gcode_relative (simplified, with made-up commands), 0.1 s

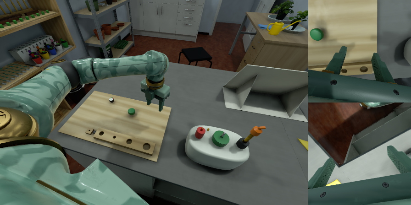R 305 -290 189, 0 0 -100, 0 100 0, 110. L 463 267 155, 0 0 -100, -1 -100 0, 53. Base. Head 35 47. Camera 141 46 597, 56 39 -74, 57 -82 0

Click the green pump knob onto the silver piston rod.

T2 G91 G1 X-2.8 Y21.1 Z-8.7 A-0.1 B0.0 C2.9 S52.9
